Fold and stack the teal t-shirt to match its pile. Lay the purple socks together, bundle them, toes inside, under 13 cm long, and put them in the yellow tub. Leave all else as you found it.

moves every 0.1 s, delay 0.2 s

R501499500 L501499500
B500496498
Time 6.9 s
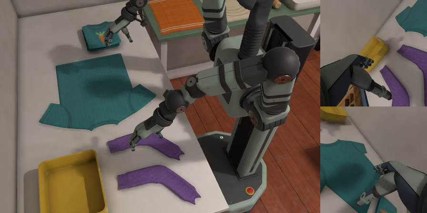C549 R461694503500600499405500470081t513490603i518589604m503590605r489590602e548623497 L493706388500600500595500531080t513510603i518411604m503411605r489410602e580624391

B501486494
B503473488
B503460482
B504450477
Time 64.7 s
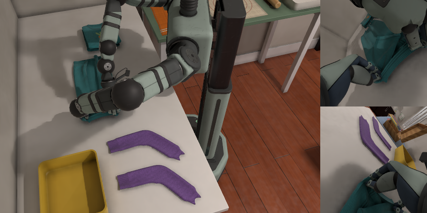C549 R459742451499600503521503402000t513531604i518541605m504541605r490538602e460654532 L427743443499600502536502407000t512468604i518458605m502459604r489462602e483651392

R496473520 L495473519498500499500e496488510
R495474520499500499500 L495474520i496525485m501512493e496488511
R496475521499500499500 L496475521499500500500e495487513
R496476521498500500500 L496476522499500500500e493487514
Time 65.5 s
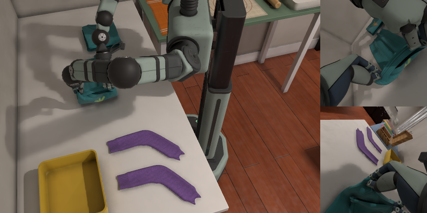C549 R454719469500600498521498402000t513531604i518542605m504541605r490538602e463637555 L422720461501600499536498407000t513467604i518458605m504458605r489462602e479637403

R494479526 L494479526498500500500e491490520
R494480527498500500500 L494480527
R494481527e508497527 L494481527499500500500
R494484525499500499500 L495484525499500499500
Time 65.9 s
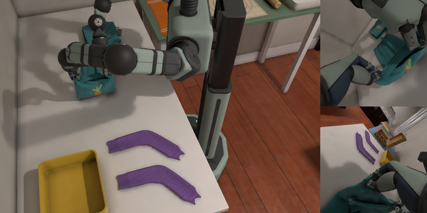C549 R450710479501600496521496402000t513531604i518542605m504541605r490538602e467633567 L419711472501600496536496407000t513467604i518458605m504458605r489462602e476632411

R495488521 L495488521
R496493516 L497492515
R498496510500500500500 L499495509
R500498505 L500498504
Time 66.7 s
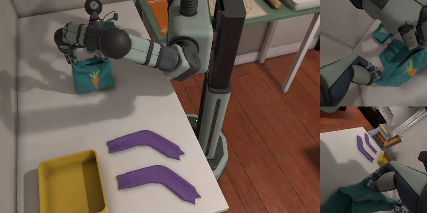C549 R447703491502600494521494402000t513531604i519542605m504541605r490538602e471632577 L415704483502600495536495407000t513467604i518458605m504458605r489462602e473629420

hold
R501500499 L501500499
hold
R501499500499500500500 L501500500
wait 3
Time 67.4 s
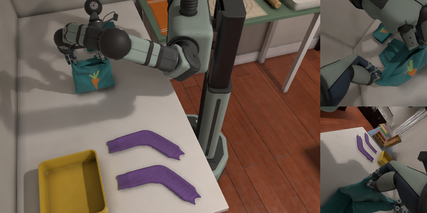C549 R447703491502600493521493402000t513531604i519542605m504541605r490538602e470632577 L415704483502600495536495407000t513467604i518458605m504458605r489462602e473629419

R501500502 L501500502
R500501505 L500500505
R499503509 L498502509499500500500
R498504513 L497504513
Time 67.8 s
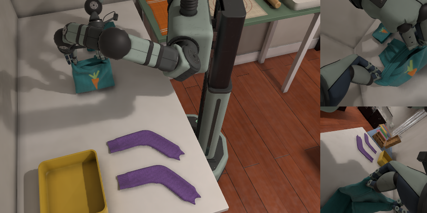C549 R446703491502600493521493402000t513531604i519542605m504541605r490538602e470632577 L415704483502600495536495407000t513467604i518458605m504458605r489462602e473629420

R497507517499500500500 L497507517
R496510520 L496509520
R495512522499499500500 L495511522499500500500
R494514523498499500500 L494513523
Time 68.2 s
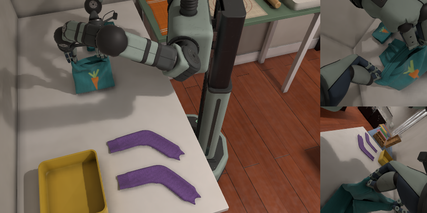C549 R445705496502600493521492402000t513531604i519542605m504541605r490538602e471634581 L413706488502600494536494407000t513467604i518458605m504458605r489462602e470630424

R494515523 L494514522499500499500
R495515522499500500500 L495515521
R496515520499500500500 L496515519499500500500
R496515519499500500500 L496515518
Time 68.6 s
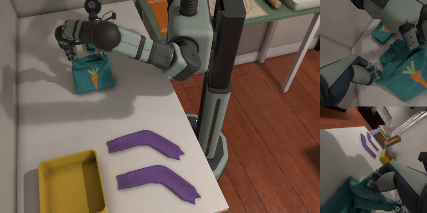C549 R442711506502600490522490403000t513531604i519542605m504541605r490538602e472637587 L410712498503600493536492407000t513467604i518458605m504458605r489462602e465634433

R496515518499500500500 L496515518
R496516517499500499500 L496515518499500500500
R496517517499500499500 L496516517
R496517517 L496517516499499500500
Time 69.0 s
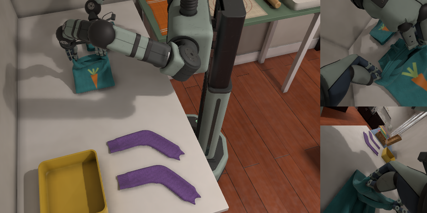C549 R439719515502599488521488403000t513531604i519542605m504541605r490538602e472642592 L408720507503600491536491407000t513467604i518458605m504458605r489462602e459640444

R496517517499500500500 L496517516
R497518517498500500500e498516508 L496517516499500500500
R496519516e498517508 L496519515
R496521516499500500500e497515505 L497520515499500499500
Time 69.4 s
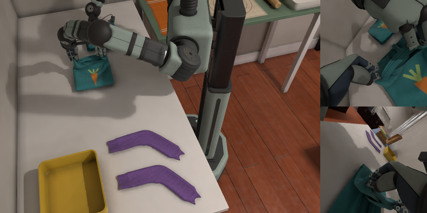C549 R437727523503599486521486403000t513531604i519542605m504541605r490538602e472647596 L405727515504599490537489408000t513467604i518458605m504458605r489462602e456646453

R497520514 L497520513
R498518511499500500500 L497518511
R499515508 L498515508
R499512506 L500512505499500500500
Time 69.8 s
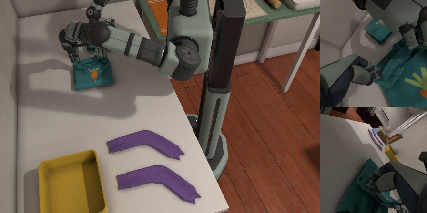C549 R435735529503599484521484404000t513531604i519542605m504541605r490538602e471652597 L404735521505599488536487408000t513467604i518458605m504458605r489462602e455652459

R499508504 L500508503
R501505501500500500500 L501505501
R501502500
L501500499
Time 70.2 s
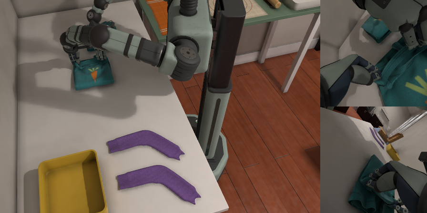C549 R434741532503599484521483404000t513531604i519542605m504541605r490538602e470655598 L403741524505599487536486408000t513467604i518458605m504458605r489462602e454657463

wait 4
L501499498
R501499498
hold
hold
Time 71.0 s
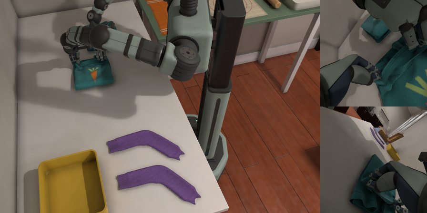C549 R434741532504599483521483404000t513531604i519542605m504541605r490538602e470655598 L403742524505599487536486408000t513467604i518458605m504458605r489462602e454658463

hold
Rt505537478i496476486m500490494r500501500 Lt505464478i497522488m501510494r500498500
R501500500501500500500t502521490i498492495m500500497r499508501 L500499500502500501500t502480490i498508495m500500498r500493500
R500501502503500501500t500500499i499507500m499510500r499514501 L500500501503500501500t500502499i499491500m501489500r499485500
R500501503505500501500t500492500i500514500m499513500r500514500 L500501502504500502500t500511501i500487500m501487501r499484500
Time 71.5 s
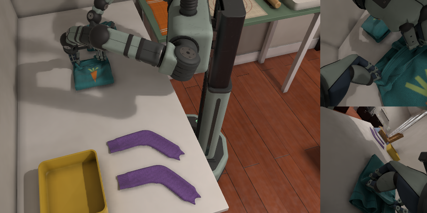C549 R434741532504599483521483404000t513531604i518542605m504541605r490539602e470655598 L403742524505599487536486408000t513467604i518458605m503458605r489462602e454658463

R500501503506500501500t500490501i500512499m499512501r501510500 L500501503506500502500t501514501i501486500m501487501r501489500
R499501503506500501500t500491501r501505499 L500501504507500502500i500491500m500493501r501494500
R499501504507500502500t500497500i500502500m500502500 L499500505507500503500t500504500i500497500m500498500
R499501506507500502500 L499500505506500503500i500501500
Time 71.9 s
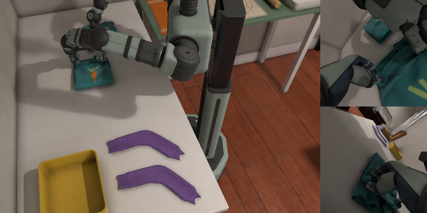C549 R433742534502599490521489403015t513526604i518554605m503554605r489553603e470653596 L402742526503600493536493407016t513475604i518446605m503445605r489445602e453659461

R500500506507500501500i500499500m500499500 L499500506506500502500t500499500
R499500505507500501500i500499500 L499500506506500502500
R499500506507500502500t500501500r500499500 L499500506506500503500
R498500507508500502500t500506499i500497499m500499499r500496500 L499500506506500503500
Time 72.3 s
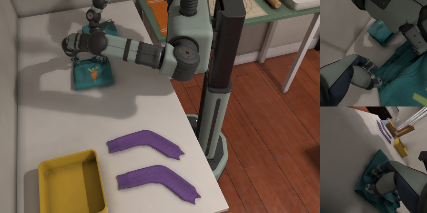C549 R432743537500600501522501402020t513523604i518556605m503556605r490555602e469649593 L401743529499600504536504407022t513479604i518443605m503443605r489443602e452662458

R499499507508500502500t501511498i500494499m500497499r500496500 L499501507506500502500t499500500
R498500506507500501500t500499500i500500501m500500501r500502500 L498500507505500502500
R499500506506500501500i500502501m500501501 L498500507504500502500
R499499507505500501500 L498499508503500501500
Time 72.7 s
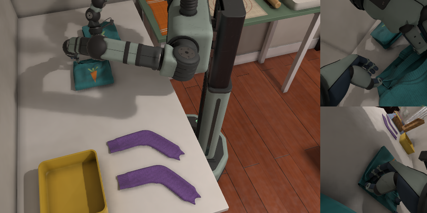C549 R431743540497599511521511403013t513528603i518553604m503555604r490552602e469646590 L400743532495599512536512408022t513478604i518444605m503443605r489443602e452664457

R499499507503500501500 L499499509
R498499507502500501500 L499499509501500500500
R498499508t500499501 L499499508
R499498507502500500500 L499498507
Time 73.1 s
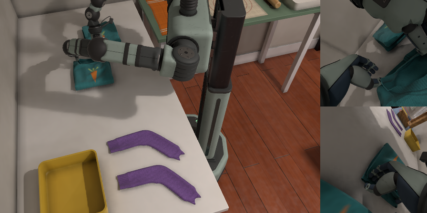C549 R430743544496598518521518404018t513524604i518555605m503555605r490556602e469644588 L398743536494599516536517408022t512478604i518444605m503443605r489443602e452667459

R500497505 L499497505
R500495504 L500496504
R499492504 L500493503
R499489504 L500488503
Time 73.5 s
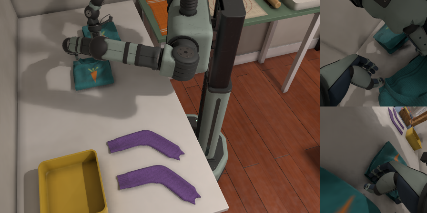C549 R429743547496598520521521404019t513523605i518555605m503555605r490556602e469643588 L397743540494599516536517408022t512478604i518444605m503443605r489443602e452668462

R500486503 L500485502
R500484503 L501483501
R500484502 L501484501e501496498
R501486501 L501485500
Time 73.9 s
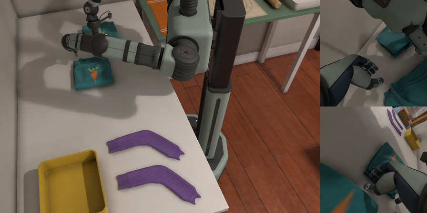C549 R429738549496598520521521404019t513523605i518555605m503555605r490556602e471641589 L397739542494598516536517408022t512478604i518444605m503443605r489443602e453666464

R501490500 L501490499
R501494500 L501493499
hold
L502498499
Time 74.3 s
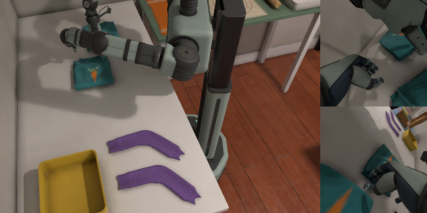C549 R428733550496598520521521404019t513523605i518555605m503555605r490556602e473638590 L397733542494598516536517408022t512478604i518444605m503443605r489443602e453663463

hold
hold
R501499498
R501499497 L501499497 B500500499
R500499496e497504500 L500499495500499500500 B500500497
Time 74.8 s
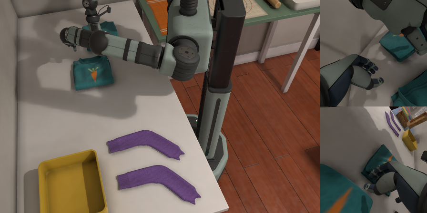C549 R428732550496598520521521404019t513523605i518555605m503555605r490556602e473637590 L397732542494599516536517408022t512478604i518444605m503443605r489443602e453663463

R500499495500499500500 L500499493 B500499495
R499499493 L500499491500499501500 B501499493
R498499491500498500500 L499499489500498501500 B501499491
R498500489500497500500 L498499487500497500500 B501499490
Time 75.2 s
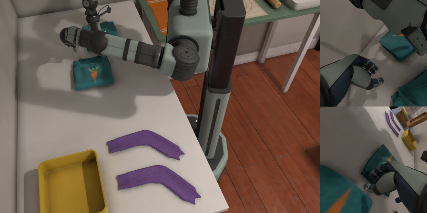C549 R428732550496598520521521404019t513523605i518555605m503555605r490556602e473638590 L397732542494599516536517408022t512478604i518444605m503443605r489443602e452662462

R498500487500497501500 L498499485 B501499488
R497499486500497501500 L498499483500497500500 B501499486
R497499485500497500500 L498499481500497500500 B501498484
R497499484500497500500 L498499479500497500500 B501498483
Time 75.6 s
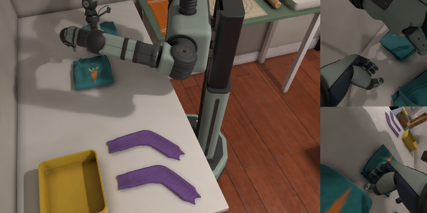C549 R428732550495598520521521404019t513523605i518555605m503555605r490556602e474638590 L396732542494599516536517408022t512478604i518444605m503443605r489443602e450660461

R496499483500497500500 L497499479500496500500 B501498481
R495499481500496500500 L497499477500496500500 B501498480
R495499480500495500500 L497499475500496500500 B501498479
R496499479500495500500 L496499474500496500500 B501498479
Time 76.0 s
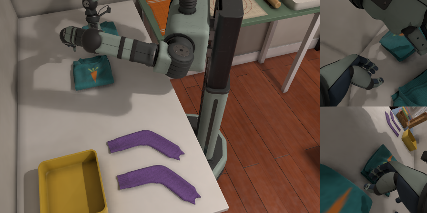C549 R428732550496598520521521404019t513523605i518555605m503555605r490556602e475639589 L396732542494599516536517408022t512478604i518444605m503443605r489443602e447658460

R495499479500496500500 L496499474500496500500 B501498478
R495499478500496500500 L496499474500495500500 B502498477
R495500478500495501500 L496499473500495500500 B502497476
R494500478500495501500 L496500472500495500500e500500478 B501497476
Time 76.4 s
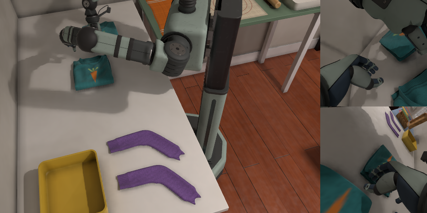C549 R428732549496598520521520404019t513523605i518555605m503555605r490556602e476640588 L397732541494598516536517408022t512478604i518444605m503443605r489443602e444656459

R495499478500495500500 L497499473500495500500 B501498476
R496498478500496500500 L497498473500496501500 B502498476
R495499478500496500500 L496499473500496501500 B502497477
R494500479500495500500 L495500474500495500500 B501497477
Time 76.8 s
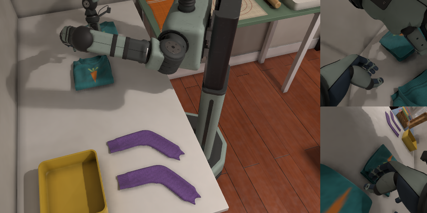C549 R428732550496598520521521405019t513523605i518555605m503555605r490556602e478641587 L397732542494598516537517409022t512478604i518444605m503443605r489443602e440654457

R495500480500495500500 L496499475500495500500 B501498477
R496499480500496501500 L497499475500496500500 B501498478
R496499481500496501500 L497500476500496500500 B501498479
R496499482500496500500 L497499478500496500500 B502498480
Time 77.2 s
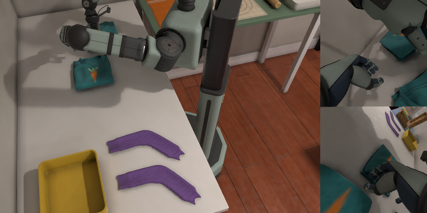C549 R428732550496598520521521404019t513523605i518555605m503555605r490556602e479643585 L396732542493598517536518409022t512478604i518444605m503443605r489443602e437653457

R496499483500496500500 L497499479499496500500 B502498482
R496500485500497500500 L497500481499497500500 B501498483
R497500486500497500500 L498499483500497500500 B501498484
R498499487500497500500 L499498484500497500500e501503486 B501499485
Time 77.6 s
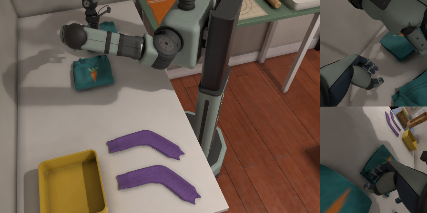C549 R428732549496598520521521405019t513523605i518555605m503555605r490556602e481644584 L396732541493598516536517409022t512478604i518444605m503443605r489443602e435651457

R498499489500497500500 L498499486500498500500 B501499487
R498499491 L498500487500498500500 B500499489
R499499492500498501500 L499499490500498500500 B500499492
R500499494 L500499493 B501499493
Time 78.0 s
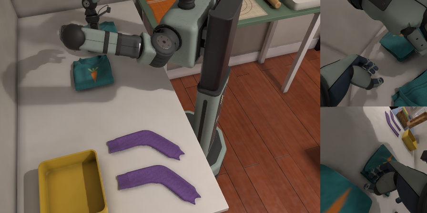C549 R428732550496598520521521405019t513523605i518555605m503555605r490556602e482646583 L397732542494598516536517408022t512478604i518444605m503443605r489443602e433652456

R500499496500499500500 L500499495500499500500 B501499495
R500500498 L500500497 B500500497
hold
hold
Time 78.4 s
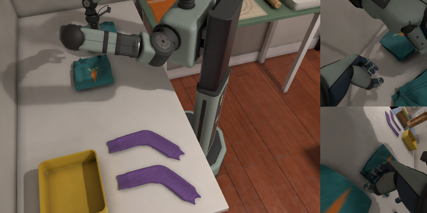C549 R428732550496598520521521405019t513523605i518555605m503555605r490556602e483646582 L396732542494598516536518408022t512478604i518444605m503443605r489443602e433651456

hold
hold
hold
R502499499t500497500i500503500m500503500r500502500 L502499499t500504500i500496500m500497500r500496500
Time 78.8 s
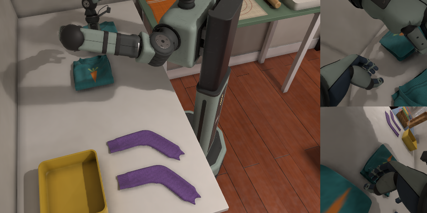C549 R428732549496598521521521405019t513523605i518555605m503555605r490556602e483646582 L396732541494598516536518408022t512478604i518444605m503443605r489443602e433651456

R502499498499500500500t500494500i500506500m500506500r500506500 L503499497499500500500t500507500i500493500m500493500r500493500
R503500496497500500500t500491500i500509500m500509500r500509500 L504499495498500499500t500510500i500490500m500490500r500490500
R503501494496501499500t500490500i500511500m500510500r500511500 L505500493497500499500t500511500i500489500m500489500r500489500
R503501492494501499500t500490500i500510500m500510500r500510500 L506501491495500499500
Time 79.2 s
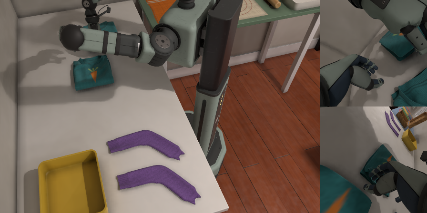C549 R428732549496598520521520404025t513521605i518558605m503558605r490558602e483646582 L397732541494599516536517408028t512481604i518440605m503440605r489439602e433651455

R504502490493501499500 L506502489494500498500
R505504490492501499500 L507503489493500498500
R504505491491502499500 L507505489493501497500
R504506492491502498500 L507506490493501497500
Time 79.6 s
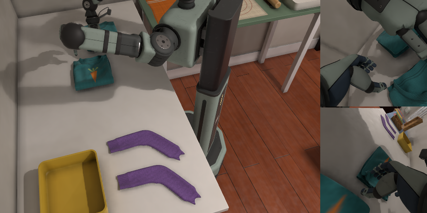C549 R429733544498599510520511403049t512509605i518570606m503570605r490571602e483650586 L399733536497600508536509407049t512492604i518429605m503429605r489429602e434648455

R503507493491501499500 L506507492493500498500
R503509494494501499500 L504508494494500498500
R503510496496501499500 L503509495496500499500
R503512496497501500500 L503512496497500499500
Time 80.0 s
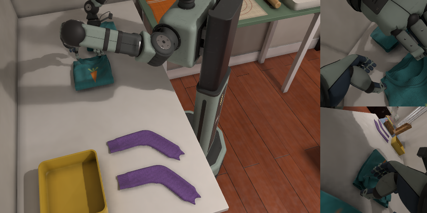C549 R430736541500600499518499402050t512508605i518571605m503571605r490571602e483655589 L401736532500600499536499407050t512492604i518429605m503429605r489429602e434647456

R502513497498501500500 L503514498498500499500
R502513499499501500500 L502513500
R502512500 L501511500499500500500
R502510501 L501510500
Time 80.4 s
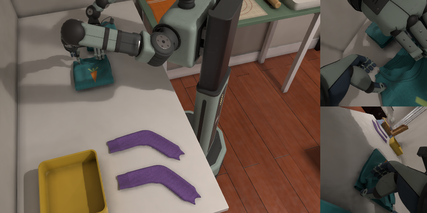C549 R431742539502600494516494402050t512508605i518571605m503571605r490571602e481660590 L402742530503600494536494407050t512492604i518429605m503429605r489429602e433649458

R501508501 L501509500
R501507500 L502507500
R502506500 L501505500
R502506501
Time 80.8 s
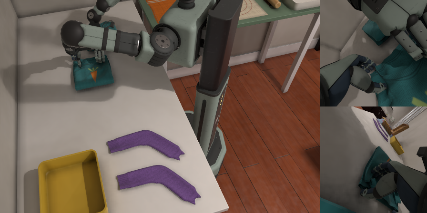C549 R431745539501600493516493401050t512508605i518571605m503571605r490571602e481662590 L402746530503600493536493407050t512492604i518429605m503429605r489429602e432651460

Ri500501500 L501503500t501500500
hold
hold
Ri499501500
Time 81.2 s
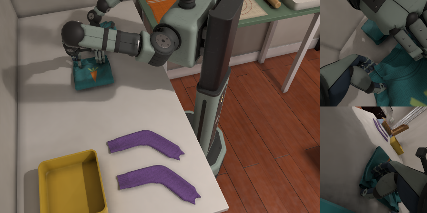C549 R431746538501600492516492402050t512508605i518571605m503571605r490571602e481663590 L402747530502600493536493407050t512493604i518429605m503429605r489429602e432652460

Rm501501501 Lt502499501
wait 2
R502506499t500501500i500498500m500498501r500498500 L501504498t501498500i500502500m500502500r500502500
R502505498t500503500i500495500m500495501r500495500 L502505497t501496500i500505500m500505500r500505500
R502505497i500495500 L502504496m500505500
R502506497t500504499i500495500m500496500r500495500 L502504496t501496500i500505500m500505500r500505500
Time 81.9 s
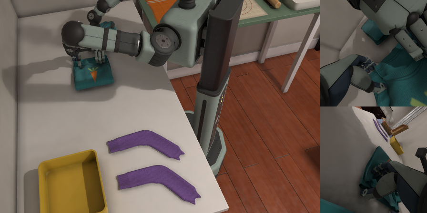C549 R431746538501600492516492402048t513509605i518569605m503569605r490569602e481664590 L402747530502600493536493407048t512492605i518431605m503431605r489431602e432652460

R502506498i500495500m500496500r500495500 L502505496t501496500i500505500m500505500r500505500
R502506498t500504500i500495500m500496501r500495500 L502505496t500496500i500505500m500505500r500505500
R502506498t500504500r500495500 L502504495t501495500i500505500m500505500r500505500
R502506498t500504500i500496500m500497501r500495500 L502504495i500505500m500505500r500505500
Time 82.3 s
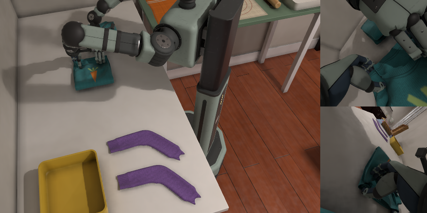C549 R431746537501600492516492402039t512512604i518564605m503564604r490564602e481664589 L402747529502600493536493407039t512489604i518437605m503437605r489436602e432652460

R502506498t500505500i500496500m500497501r500495500 L502505496t501496500i500506500m500505500r500505500
R502506498i500496500m500497501r500495500 L502505496t500496500i500506500m500505500r500505500
R502506498t500505500m500497501r500495500 L503505496t500496500i500506500m500505500r500505500
R502506498t500505500i500497501m500497501r500495500 L502505495t501496501i500506500m500505500r500505500
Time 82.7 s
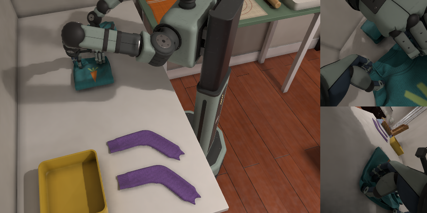C549 R431746535501600492516492402030t512516605i518558605m503558604r490558602e480663588 L403747527502600493536493407027t512484604i518444606m503444605r489443602e432652458

R502506498t500506500i500497501m500497501r500495500 L502505495t501496501i500506500m500506500r500505500
R502506498t501506500i500497501m500497501r500495500 L502505495t501496501i500507500m500506500r500506500
R502506497t501507500i500495500m500497501r500495500 L502505495t501495500i500507500m500506500r500506500
R502507497t501508500i500495500m500497501r500494500 L502506495t501494500i500508499m500506499r500506500
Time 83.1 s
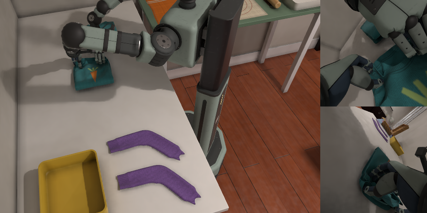C549 R431746534500600492516492402025t512518605i518555605m503555604r490553602e480663588 L403747527502600493536493407018t512480605i518449606m503449606r489448602e432651457

R502507497t501506499i500495500m500497501r500494500 L502506495t501494500i500509498m500506499r500506500
R502507498t501503499i500495500m500497501r500494500 L502506495t501498500i500509498m500506500r500506500
R502507499i500495500m500497501r500494499 Li499504499m500506500r500506499
Ri499500500m500496501r500493499 L501506496m500507499r500505499
